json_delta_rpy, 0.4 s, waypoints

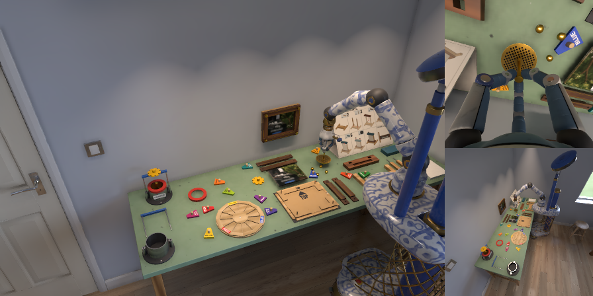R 565 116 113, 1 0 -100, 26 97 0, 10, tips 0 -13 146, 11 7 146, -11 6 146. Base. Camera -845 1230 1337, 78 -26 -57, -35 -94 -5

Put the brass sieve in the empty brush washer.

{"arm": {"position": {"x": -51.4, "y": 48.4, "z": 39.1}, "rotation": {"roll": -0.1, "pitch": 0.1, "yaw": -6.5}, "thumb": {"thumb_x": 0.0, "thumb_y": 20.5, "thumb_z": -11.5}, "index": {"index_x": -25.5, "index_y": -15.0, "index_z": -18.5}, "middle": {"middle_x": 24.6, "middle_y": -13.5, "middle_z": -17.5}}}
